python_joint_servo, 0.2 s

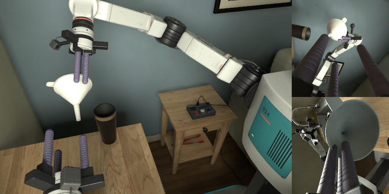R joints 117 52 89 72 108 97 153, 690 -237 361, 20 73 -65, 49 -65 -58, 14. L joints 86 30 112 67 -2 -67 66, 738 -27 336, -1 -100 3, 49 2 87, 70. Torso joints 692. Camera 639 335 740, -20 -75 -64, -97 26 0
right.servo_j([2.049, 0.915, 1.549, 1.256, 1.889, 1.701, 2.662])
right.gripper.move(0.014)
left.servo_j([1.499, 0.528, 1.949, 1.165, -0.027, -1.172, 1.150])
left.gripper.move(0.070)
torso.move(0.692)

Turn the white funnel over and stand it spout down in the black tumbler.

right.servo_j([2.134, 0.886, 1.478, 1.277, 1.766, 1.793, 2.628])
right.gripper.move(0.000)
left.servo_j([1.509, 0.536, 1.948, 1.159, -0.015, -1.190, 1.160])
